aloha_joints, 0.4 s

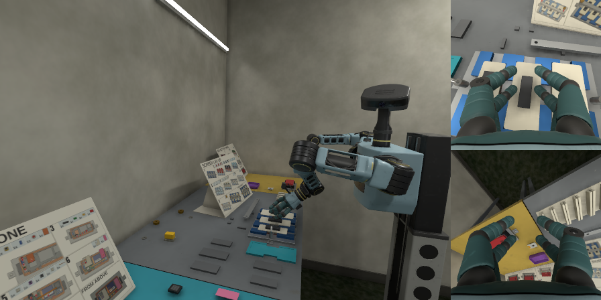R joints 64 115 -62 127 95 -80 -46, 325 -466 158, 15 -8 -99, 48 88 0, 34, tips 19 -25 131, 19 25 131, -19 25 131, -19 -25 132. L joints 103 4 -123 116 44 -85 -139, 459 3 67, 76 9 -64, 12 -99 0, 26, tips 19 21 132, 19 -21 131, -19 -23 131, -19 23 131. Torso joints 643. Base. Camera 347 1120 521, 30 -94 -15, -95 -31 2
[1.800, 0.077, -2.138, 2.025, 0.772, -1.483, -2.426, 0.23, 0.019, 0.021, 0.132, 0.019, -0.021, 0.131, -0.019, -0.023, 0.131, -0.019, 0.023, 0.131, 1.125, 2.013, -1.076, 2.220, 1.657, -1.404, -0.807, 0.30, 0.019, -0.025, 0.131, 0.019, 0.025, 0.131, -0.019, 0.025, 0.131, -0.019, -0.025, 0.132, 0.643, 0.000, 0.000, 0.000]

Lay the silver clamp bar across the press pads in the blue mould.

[1.882, 0.125, -2.060, 2.076, 0.858, -1.503, -2.486, 0.23, 0.019, 0.022, 0.132, 0.019, -0.021, 0.131, -0.019, -0.022, 0.131, -0.019, 0.022, 0.131, 1.047, 1.547, -0.957, 2.133, 1.491, -1.604, -0.208, 0.32, 0.019, -0.026, 0.131, 0.019, 0.026, 0.131, -0.019, 0.026, 0.131, -0.019, -0.026, 0.131, 0.643, 0.000, 0.000, 0.000]
